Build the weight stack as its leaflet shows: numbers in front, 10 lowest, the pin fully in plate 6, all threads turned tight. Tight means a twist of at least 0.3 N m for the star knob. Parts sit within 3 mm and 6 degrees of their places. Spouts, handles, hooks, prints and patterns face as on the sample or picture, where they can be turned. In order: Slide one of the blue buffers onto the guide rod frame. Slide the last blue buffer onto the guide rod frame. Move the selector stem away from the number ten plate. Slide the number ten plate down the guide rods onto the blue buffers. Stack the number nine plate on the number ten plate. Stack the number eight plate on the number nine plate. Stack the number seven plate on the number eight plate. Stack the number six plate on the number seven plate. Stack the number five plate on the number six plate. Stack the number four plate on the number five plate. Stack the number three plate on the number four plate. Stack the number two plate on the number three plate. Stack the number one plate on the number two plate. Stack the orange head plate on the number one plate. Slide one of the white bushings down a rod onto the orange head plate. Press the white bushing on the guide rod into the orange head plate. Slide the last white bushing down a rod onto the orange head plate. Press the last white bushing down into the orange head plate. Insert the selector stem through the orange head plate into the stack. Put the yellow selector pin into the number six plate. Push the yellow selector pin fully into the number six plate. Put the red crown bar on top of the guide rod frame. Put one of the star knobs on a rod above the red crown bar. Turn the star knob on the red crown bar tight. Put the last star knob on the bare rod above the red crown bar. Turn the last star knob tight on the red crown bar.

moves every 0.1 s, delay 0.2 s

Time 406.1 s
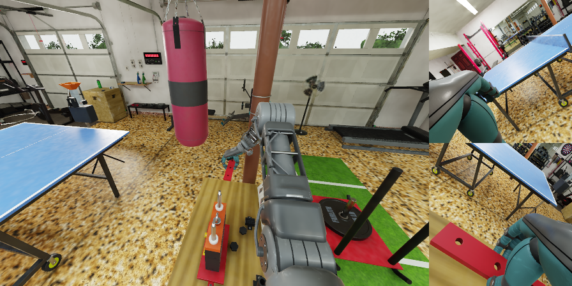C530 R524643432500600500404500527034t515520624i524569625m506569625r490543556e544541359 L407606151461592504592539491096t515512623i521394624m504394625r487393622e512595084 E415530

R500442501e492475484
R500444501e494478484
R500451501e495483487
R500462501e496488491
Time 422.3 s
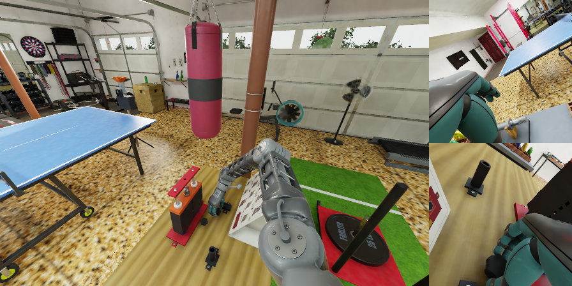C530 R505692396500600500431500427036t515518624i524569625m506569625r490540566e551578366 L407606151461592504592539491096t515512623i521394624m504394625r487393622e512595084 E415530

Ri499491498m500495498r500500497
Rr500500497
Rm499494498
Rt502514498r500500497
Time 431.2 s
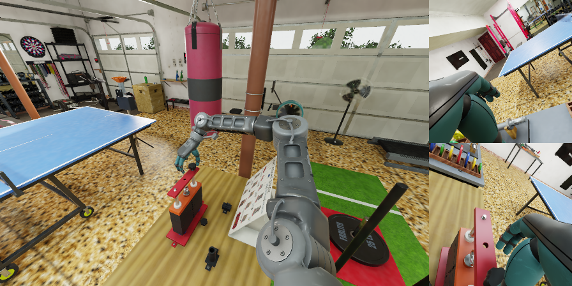C530 R472614396501600500418501443065t515502624i524582625m507582626r490540566e560554361 L408606151461592504592539491096t515512623i521394624m504394625r487393622e512595084 E415530

R481500495t496516500
R482500503t491515500
R485501511t489509500
R491500516t489502500
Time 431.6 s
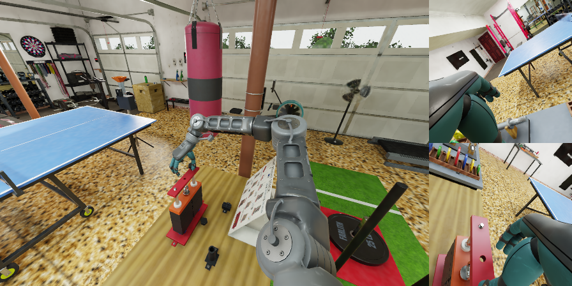C530 R466614392501600499418500443053t524515624i524582625m507582626r490540566e559554361 L408606151461592504592539491096t515512623i521394624m504394625r487393622e512595084 E415530

R498501517t492497500
R505501516t495494500
R510501513t499492500
R514500508t502490500
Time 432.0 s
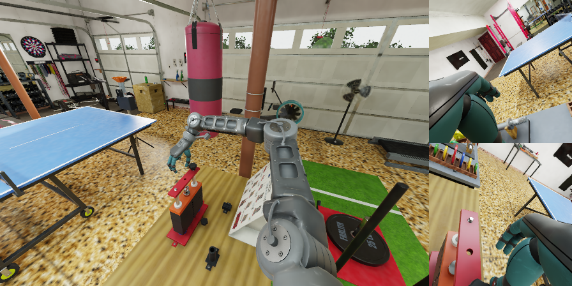C530 R463614397500600499418500443045t511522624i524582625m507582626r490540566e554558364 L407606151461592504592539491096t515512623i521394624m504394625r487393622e512595084 E415530

R517500502t504489500
R517501495t507489501
R514501488t510492501
R508500484t512497501
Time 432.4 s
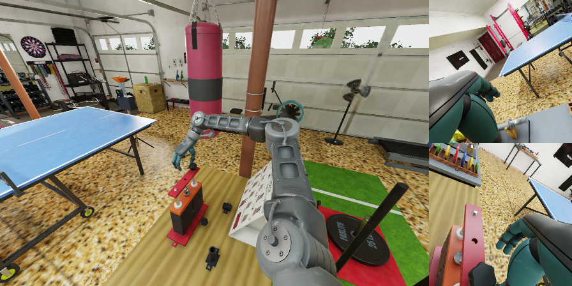C530 R468614401500600500418500443052t505515623i524582625m507582626r490540566e555557363 L407606151461592504592539491096t515512623i521394624m504394625r487393622e512595084 E415530

R501501482t512503501
R494501483t509507501
R488501485t505510500
R484501491t500512500
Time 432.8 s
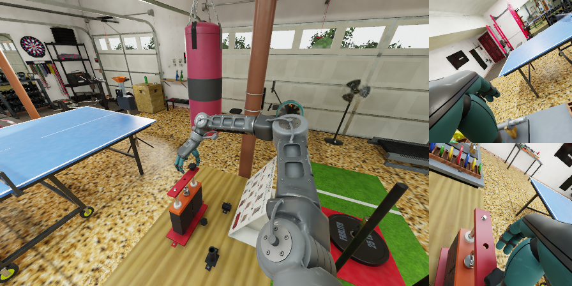C530 R471615396500600500418500443066t518501624i524582625m507582626r490540566e560554361 L408606151461592504592539491096t515512623i521394624m504394625r487393622e512595084 E415530

R482500497t497514500e490510506
R483500505t495512500
R486500512t492508501
R492500516t490502501
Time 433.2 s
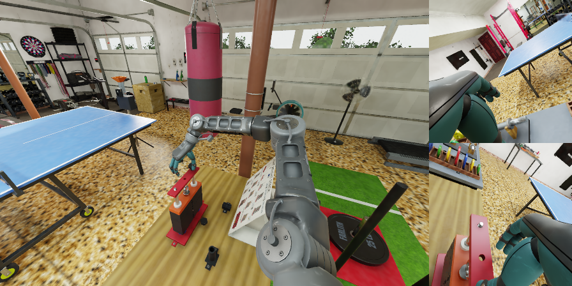C530 R467615393501600500418500443058t528509624i524582625m507582626r490540566e558554362 L408606151461592504592539491096t515512623i521394624m504394625r487393622e512595084 E415530

R499500517t488496501
R507501515t487492500
R513502513t489488500
R517501507t494485500
